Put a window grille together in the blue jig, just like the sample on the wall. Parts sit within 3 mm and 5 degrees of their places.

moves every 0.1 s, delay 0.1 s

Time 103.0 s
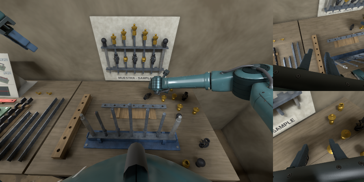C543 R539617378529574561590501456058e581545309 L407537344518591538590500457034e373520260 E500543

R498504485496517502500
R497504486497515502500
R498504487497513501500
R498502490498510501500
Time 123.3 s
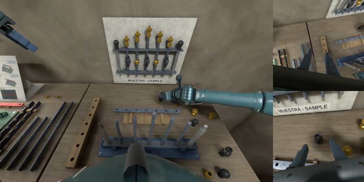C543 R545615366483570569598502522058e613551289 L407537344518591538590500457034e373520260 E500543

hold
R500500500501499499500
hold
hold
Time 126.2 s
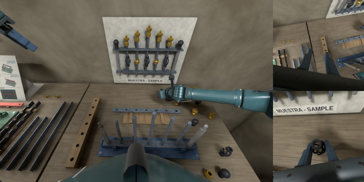C543 R539616373483570570597500524033e606552295 L406536344518591538590500457034e373519260 E500543

R472464468
R471465467
R471465468e494486507
R470464467e490484510
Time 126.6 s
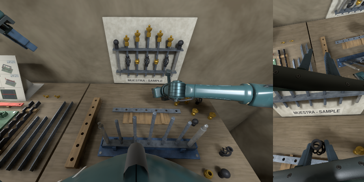C543 R527601359483569570597500524033e605547296 L407536344518591538590500457034e373520260 E500543

R470464467e486483512
R471464467
R471464467
R471464467
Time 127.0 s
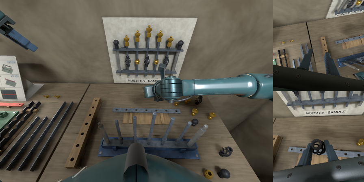C543 R515586345483569570597500524033e598541302 L407536344518591538590500457034e373520260 E500543

R470464467
R470465466e467478515
R469469464e462478515 Le500500500
R468474462
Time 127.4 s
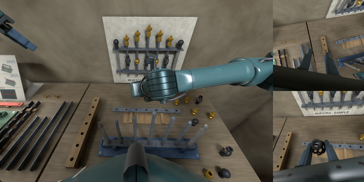C543 R503571330483570570597500524033e585531308 L406535344518591538590500457034e373519260 E500543

R468480463
R471489466e455487508
R476494473e462481503
R483498481e473477499
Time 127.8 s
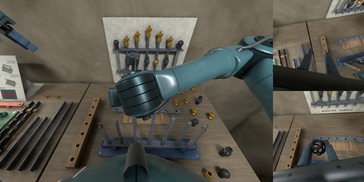C543 R491566316483570570597500524033e567526311 L406536344518591538590500457034e373520260 E500543

R491499489e483482497
R496500496e495491499
hold
R500500500
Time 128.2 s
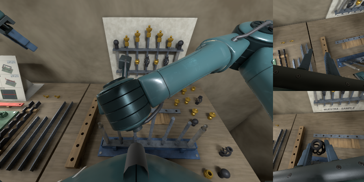C543 R488566313483570569597500524033e563521311 L407536344518590538590500457034e373520260 E500543

hold
B496500500
B484501500
B468501500
B454501500
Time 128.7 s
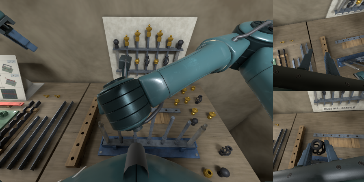C543 R488566313482570569597501524033e563521308 L407537344518591538590500457034e373519257 E500543

B447502501
B449502501
B459502500
B474501500
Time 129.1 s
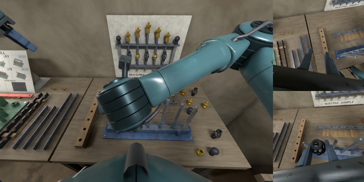C543 R488565313483570570597500524033e563521310 L407536344518590539590500457034e373520259 E500543

hold
hold
hold
hold
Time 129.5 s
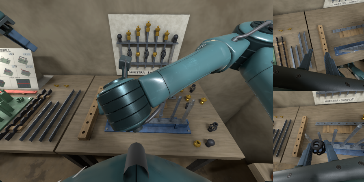C543 R488566313483570569597500524033e563521311 L407536344518590538590500457034e373520260 E500543

hold
hold
hold
R499500507
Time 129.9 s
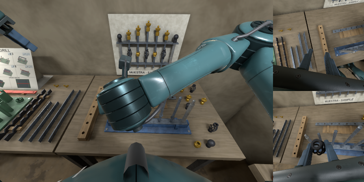C543 R488566313483570569597500524033e563521311 L407536344518591538590500457034e373520260 E500543

R497500514
R495500522
R494500527
R494501527
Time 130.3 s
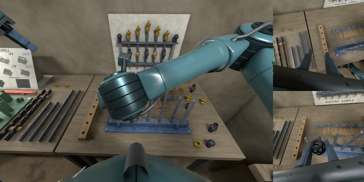C543 R486566320483570569597500524033e565522311 L407536344518591538590500457034e373520260 E500543

R495503524
R496505517
R498507511
R499505505
